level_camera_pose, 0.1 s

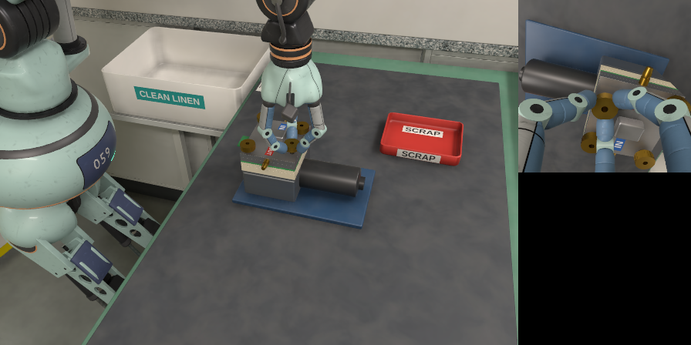R 28 464 608, 0 100 0, -83 0 56, 19, tips 0 -17 146, 15 8 146, -15 9 145. Base. Camera 603, -4 66 75, 100 6 0
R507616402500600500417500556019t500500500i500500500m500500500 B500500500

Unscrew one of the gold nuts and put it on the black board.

R507616402500600500417500556004t500512495i487489492m512493494
